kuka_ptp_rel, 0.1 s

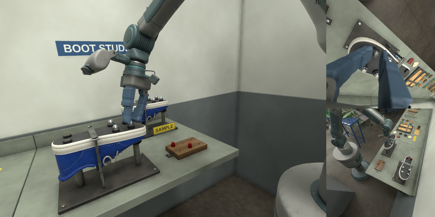R joints -12 23 101 22 57 -11, 535 186 200, -6 31 -95, -16 93 32, 20. Torso joints 135. Camera 88 420 353, 74 -63 -25, -66 -75 -7

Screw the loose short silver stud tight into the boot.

PTP_REL {A1 -0.55, A2 1.77, A3 -2.89, A4 -2.15, A5 4.34, A6 -10.42}
